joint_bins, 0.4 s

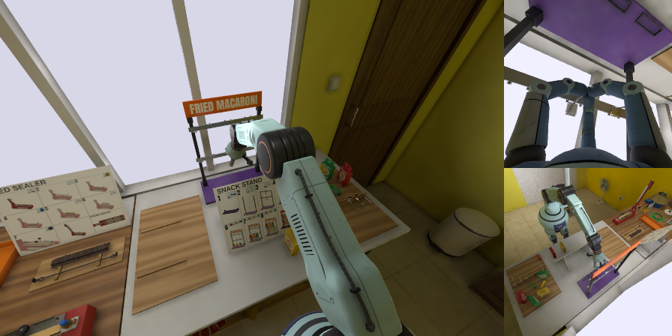R joints 0 52 61 4 32 -91, 773 10 993, 50 4 -87, 1 100 5, 1, tips 0 -10 132, 7 5 131, -5 4 132. Torso joints 318. Base. Camera 47 180 1578, 70 -26 -66, -35 -94 0

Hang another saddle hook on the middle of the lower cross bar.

128 147 76 124 188 134 0 128 128 128 128 128 128 128 128 128 128 128 128 128
